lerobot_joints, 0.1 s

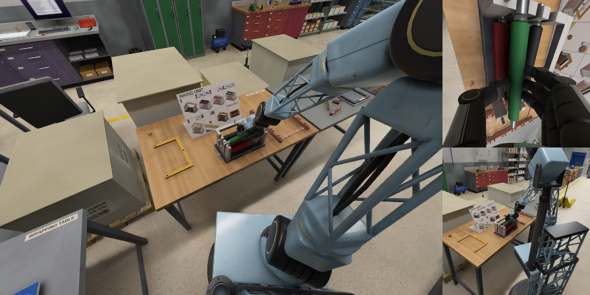R joints 21 10 29 136 12 7 -38, 604 93 156, 45 17 -88, 73 50 47, 22, tips 0 -24 175, 30 22 177, 0 22 177, -30 21 178. Torso joints 484. Base. Head 3 52. Camera 16 207 769, 62 3 -79, 5 -100 0
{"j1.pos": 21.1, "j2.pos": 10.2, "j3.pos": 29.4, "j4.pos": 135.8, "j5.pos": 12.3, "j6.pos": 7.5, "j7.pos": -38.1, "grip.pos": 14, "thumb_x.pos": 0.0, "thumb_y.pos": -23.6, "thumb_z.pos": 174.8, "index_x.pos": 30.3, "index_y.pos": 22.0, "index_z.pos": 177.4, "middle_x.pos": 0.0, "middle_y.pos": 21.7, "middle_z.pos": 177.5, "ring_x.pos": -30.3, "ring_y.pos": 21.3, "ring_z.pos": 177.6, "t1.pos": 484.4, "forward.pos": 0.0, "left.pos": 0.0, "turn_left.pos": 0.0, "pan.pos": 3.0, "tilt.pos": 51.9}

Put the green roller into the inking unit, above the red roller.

{"j1.pos": 19.7, "j2.pos": 10.8, "j3.pos": 28.5, "j4.pos": 136.5, "j5.pos": 11.8, "j6.pos": 6.1, "j7.pos": -37.3, "grip.pos": 5, "thumb_x.pos": 0.0, "thumb_y.pos": 4.5, "thumb_z.pos": 161.7, "index_x.pos": 30.3, "index_y.pos": 5.5, "index_z.pos": 171.5, "middle_x.pos": 0.0, "middle_y.pos": 5.2, "middle_z.pos": 171.6, "ring_x.pos": -30.3, "ring_y.pos": 5.8, "ring_z.pos": 171.7, "t1.pos": 484.6, "forward.pos": -0.2, "left.pos": 0.0, "turn_left.pos": 0.0, "pan.pos": 3.0, "tilt.pos": 51.9}
